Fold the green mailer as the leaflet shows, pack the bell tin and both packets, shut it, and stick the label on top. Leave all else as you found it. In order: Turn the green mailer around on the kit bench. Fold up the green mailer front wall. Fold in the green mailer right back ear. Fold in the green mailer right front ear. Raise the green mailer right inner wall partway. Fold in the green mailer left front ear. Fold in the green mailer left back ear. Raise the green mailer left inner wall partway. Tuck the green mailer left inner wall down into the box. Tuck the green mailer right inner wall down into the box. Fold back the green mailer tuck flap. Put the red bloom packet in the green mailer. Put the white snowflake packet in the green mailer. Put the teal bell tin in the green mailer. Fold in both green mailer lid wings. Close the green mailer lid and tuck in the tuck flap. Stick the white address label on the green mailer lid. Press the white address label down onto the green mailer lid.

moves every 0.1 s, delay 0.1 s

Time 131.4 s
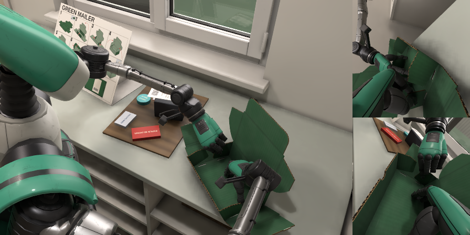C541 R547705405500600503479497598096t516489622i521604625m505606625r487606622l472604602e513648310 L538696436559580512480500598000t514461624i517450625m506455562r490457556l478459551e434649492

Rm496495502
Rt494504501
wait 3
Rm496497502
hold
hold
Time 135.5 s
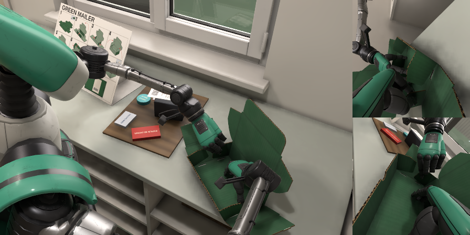C541 R547705405500600504480496598096t514489622i521604625m501606626r487606622l472604602e512649310 L538697437559580512480500598000t513460624i517449625m506455562r490457556l478459551e433649492

L505508500
Rm500499500 L508508501
Rm502501499 L512508502
Rt495504500 L515510503
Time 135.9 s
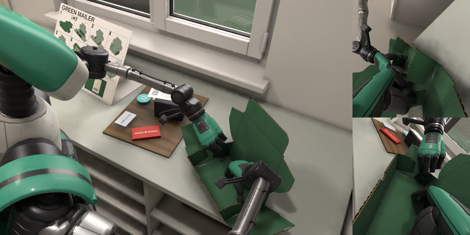C541 R547705405500600504480496598096t513489622i521604625m501605626r487606622l472604602e512649309 L539697437559580511480501598000t513460624i517449625m506455562r490457556l478459551e434650491

Rm503502499 L516510503
Rt498505501 L515510504
Rt499504501 L515511504
Rt500503501 L514511504
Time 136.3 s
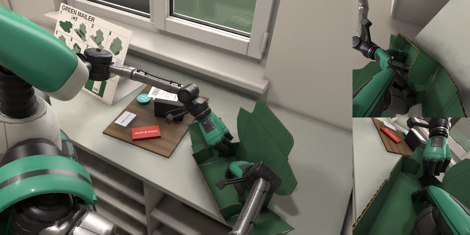C541 R547705405500600504480496598096t511489622i521604625m504607625r487606622l472604602e512649309 L544697438559580511481501598000t513460624i517449625m506455562r490457556l478459551e438650489

Rt502504501 L512511503
R501512498t503504501 L509511502
Rt504504501 L506511502
Rt505504501
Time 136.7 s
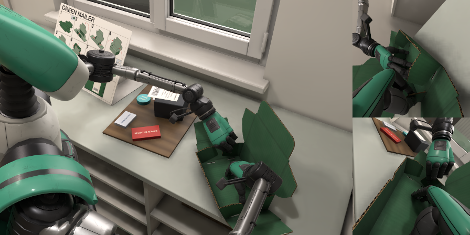C541 R547705405500600504480496598096t511488622i521604625m504607625r487606622l472604602e512649309 L547697438559580511481501598000t513460624i517450625m506455562r490457556l478459551e440650488

hold
Rt506503501
Rt507503501
hold
Rt508503501
hold
Rt509503501
hold
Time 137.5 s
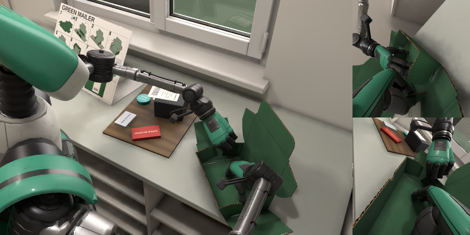C541 R548705405501600504479496598096t513488622i521604625m504607625r487606622l472604602e512649310 L547697439559580511481501598000t513460624i517450625m506455562r490457556l478459551e440650488

Rt510503501
hold
Rt510503501
Rt511503501 Lt507467483
hold
Rt511503501
Rt512503501
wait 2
Rt512503501
hold
Rt513504501
Rt512504501
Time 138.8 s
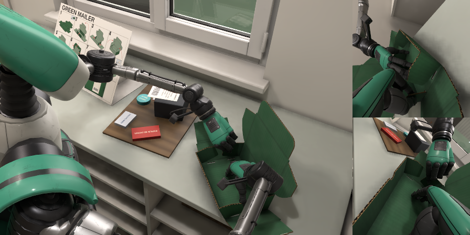C541 R548705405501600504479496598096t515487622i521604625m504607625r487606622l472604602e512649310 L547697439559580511481501598000t513460624i517450625m506455562r490457556l478459551e440650488

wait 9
Rt512503500
hold
hold
Rt510503501
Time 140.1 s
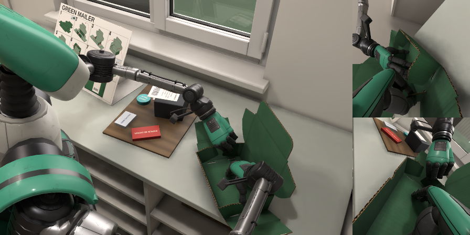C541 R548705405501600504479496598096t515488622i521604625m504607625r487606622l472604602e512649310 L547697439559580511481501598000t513460624i517450625m506455562r490457556l478459551e440650488

Rt506504501
Rt508504501
Rt503505501
Rt505504501 L505510501
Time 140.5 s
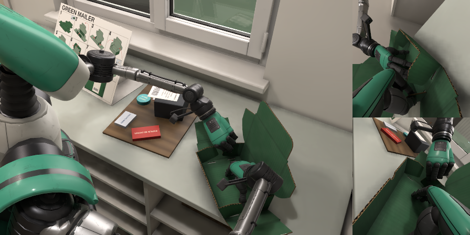C541 R548705405500600505479495598096t514487622i521604625m504607625r487606622l472604602e512649309 L547697439559580511481501598000t513460624i517450625m506455562r490457556l478459551e440651488

Rt505504501m500499500 L508510502501501501500
Rt504504501 L511511502501502501500
Rt505504501 L512512501500502502500
R500511498502500502500t504504501 L511512501500502502500
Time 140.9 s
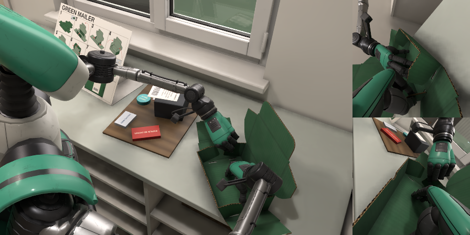C541 R548705405500600505479495598096t513487621i521604625m504607625r487606622l472604602e512649309 L549697439560580510482501598000t513461624i517450625m506455562r490457556l478459551e442651486

Rt506504502 L509512502
Rt505504502 L507512502501501502500
Rt506505502 L506512502
Rt505505502
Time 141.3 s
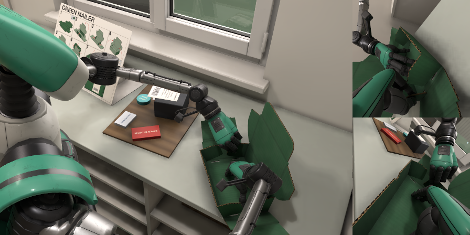C541 R547705405500600505479495598096t513487621i521604625m504606625r487606622l472604602e512649309 L551697439559580509484501599000t512461624i517450625m506455562r490457556l478459551e443651485

Rt501505501
Rt505505502
Rt504505502
Rt502505502m501499501
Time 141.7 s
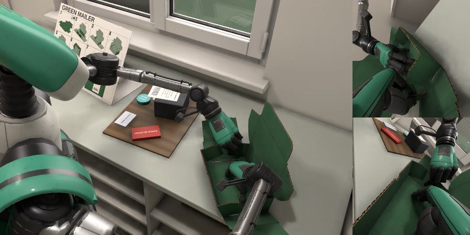C541 R547705405500600505479495598096t513487622i521604625m504606625r487606622l472604602e512649309 L551697439559580509484501599000t512461624i517450625m506455562r490457556l478459551e443651485

Rt505505502
Rt504505502
Rt506505501
R501503498
R501484498e501492494
R501465497501500502500t504504501m500500499e503484491
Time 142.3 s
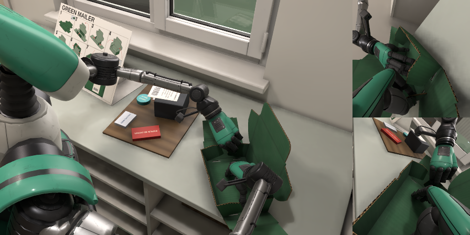C541 R547704404500600505479495598096t515490622i521604625m505606626r487606622l472604602e512649309 L551698439559580509484501599000t512461624i517450625m506455562r490457556l478459551e443651485

R501454492499501500500t502499501e502480490 Le503499499
R502458484496501500500t500497501e500480488
R504465474492501499500t500496500
R504472466489502499500
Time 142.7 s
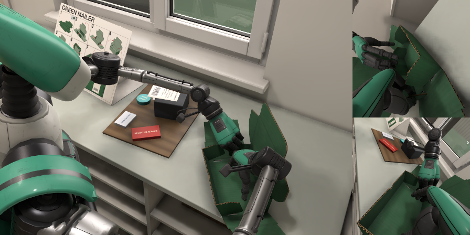C541 R548685397501600500480501598096t518488623i521604625m504606625r487606622l472604602e513639303 L552698439559580509484501599000t512461624i517450625m506455562r490457556l478459551e444651485

R505475463488502498500t497499500
R504480469490501499500
R503490484
hold
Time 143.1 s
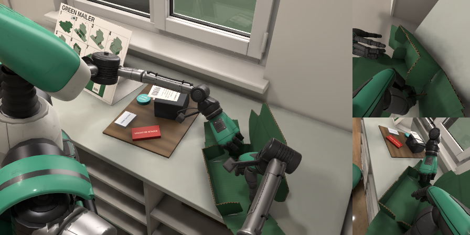C541 R549677385502599487482513598096t515487623i521604625m504606625r487606622l472604602e511634298 L552698439559580509484501599000t512461624i517450625m506455562r490457556l478459551e444651485

R502501500499500500500
hold
hold
hold
hold
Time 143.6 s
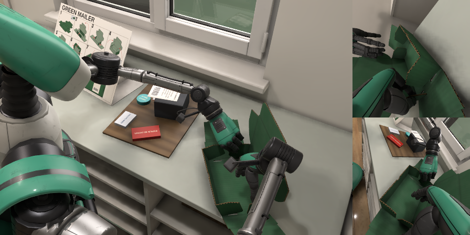C541 R549677384503599486482514597096t515488623i521604625m504606625r487606622l472604602e511634298 L552698439559580509484501599000t512461624i517450625m506455562r490457556l478459551e444651485

R502502501
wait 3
Rt503502501i500503499
Rt526518503i501512495m500507500r500503499l500501500
Rt553547493i503526485m500520496r499512496l498504498
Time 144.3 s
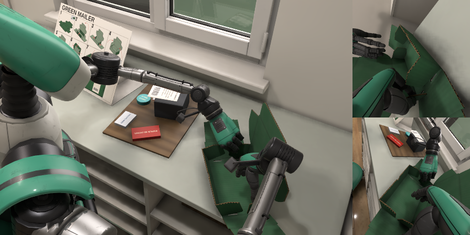C541 R550677385503599486482514597096t516488623i521605625m504606625r487606622l472604602e512634298 L552698439559580509484501599000t512461624i517450625m506455562r490457556l478459551e444651485

Rt556575473i505532477m500535487r498520491l494510493
Rt527589455m500533484r496532480l491515487
Rt489575457m500522487l491514486
Rt479542475i501507493m500512489l494511488
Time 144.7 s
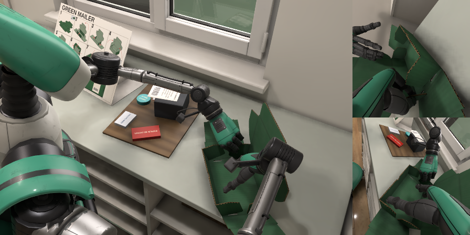C541 R550677385503599486482514597050t580575591i525636606m504644612r484635608l465615594e511634298 L552698439559580509484501599000t512461624i517450625m506455562r490457556l478459551e444651485

Rt487514492i501501498m500504495r499501499l497504496
Rt494503499i500489505m500494504r500495504l499502498
Rt500499502i498464510m500470514r501480512l501492506
Rt503496504i497453504m500450510r503458512l504474512
